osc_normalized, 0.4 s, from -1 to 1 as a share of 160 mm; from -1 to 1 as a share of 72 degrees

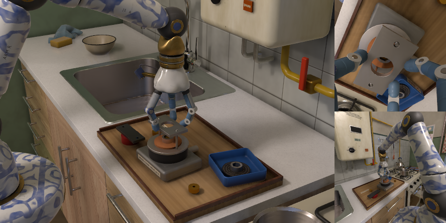R 515 30 135, -2 -3 -100, 94 35 -3, 52, tips 0 -45 147, 21 19 144, -21 19 144. Base. Camera 308 -961 660, 17 88 -44, 98 -20 -2

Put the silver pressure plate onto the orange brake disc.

[-0.002, 0.004, -0.146, 0.000, 0.000, 0.000, 0.48, 0.000, 0.000, 0.000, 0.000, 0.000, 0.000, -0.007, -0.006, -0.001, 0.000, 0.000, 0.000]
